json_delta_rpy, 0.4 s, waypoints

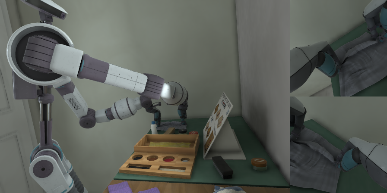R 837 188 25, 1 -1 -100, 62 78 0, 0, tips 20 47 153, 26 65 155, 9 56 79. L 675 298 19, 4 -4 -100, -65 -76 0, 0, tips 23 -46 150, 25 -66 151, 9 -54 87. Base. Camera 72 -1059 475, 36 92 -15, 92 -38 -13

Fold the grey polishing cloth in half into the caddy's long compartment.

{"right": {"position": {"x": -0.5, "y": 0.3, "z": -0.1}, "rotation": {"roll": 0.3, "pitch": 0.3, "yaw": -0.1}, "thumb": {"thumb_x": 3.1, "thumb_y": 12.3, "thumb_z": -3.9}, "index": {"index_x": 1.9, "index_y": -15.4, "index_z": -6.2}, "middle": {"middle_x": 0.0, "middle_y": 0.1, "middle_z": 0.0}}, "left": {"position": {"x": -4.4, "y": -4.7, "z": -4.0}, "rotation": {"roll": 0.3, "pitch": -0.1, "yaw": 0.0}, "thumb": {"thumb_x": 0.9, "thumb_y": -13.2, "thumb_z": -3.9}, "index": {"index_x": 1.9, "index_y": 11.8, "index_z": -3.5}, "middle": {"middle_x": 0.0, "middle_y": 0.0, "middle_z": -6.4}}, "base": {"forward": -0.1, "left": 0.1, "turn_left": 0.1}}
